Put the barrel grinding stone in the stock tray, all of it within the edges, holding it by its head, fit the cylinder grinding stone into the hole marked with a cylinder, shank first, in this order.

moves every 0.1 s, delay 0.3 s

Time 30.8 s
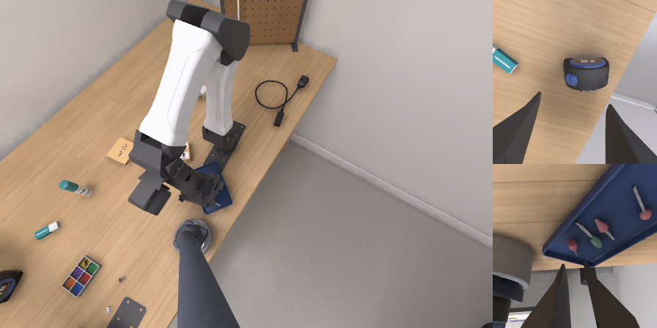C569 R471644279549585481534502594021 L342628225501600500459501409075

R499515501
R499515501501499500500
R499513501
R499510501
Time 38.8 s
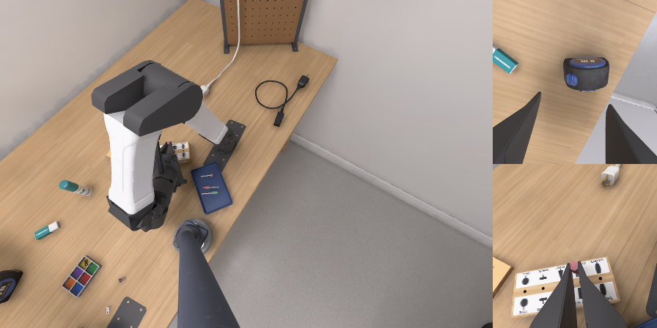C569 R439632318488556582598494519009 L342628225501600500459501409075

hold
hold
R500503499
R500504496500500500500
R500506495499500500500
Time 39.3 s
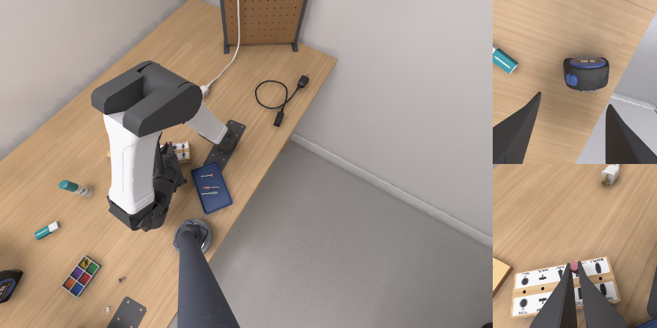C569 R439633318488556582598494518009 L342628225501600500459501409075

R501507493
R500508492498500501500
R500508493
R500507496499501500500
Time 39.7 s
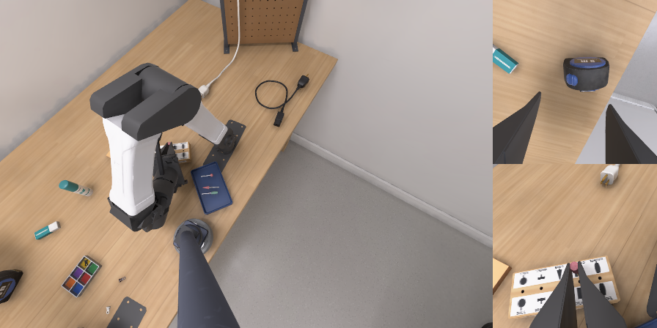C569 R440634318488555582598493519009 L342628225501600500459501409075

R501507499
R501506499
R502506499
R502507500499501500500
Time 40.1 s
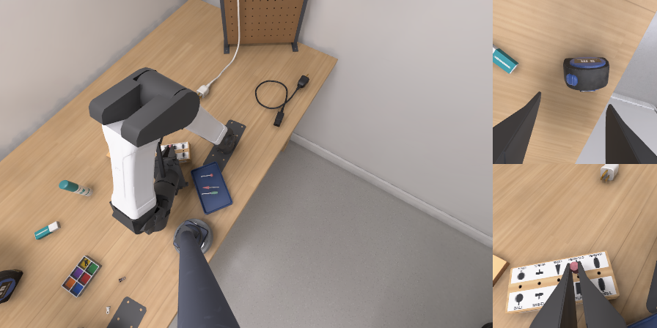C569 R440635317488555582598493519009 L342628225501600500459501409075

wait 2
R501506499
R499506498
R497506497
R496506496
R495505496498500501500
R495505496
hold
